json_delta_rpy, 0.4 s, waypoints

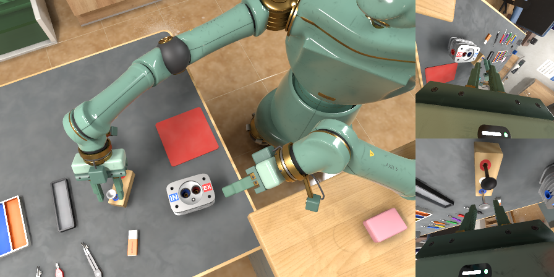R 784 -408 856, 46 28 -84, -54 84 -1, 38. L 672 -140 993, 51 -58 -63, 60 -28 75, 20. Camera 824 -113 1633, -33 -18 -93, -44 90 -1

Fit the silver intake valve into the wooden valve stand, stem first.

{"right": {"position": {"x": -13.3, "y": -7.4, "z": 59.9}}, "left": {"position": {"x": -0.3, "y": 0.0, "z": 0.2}}}
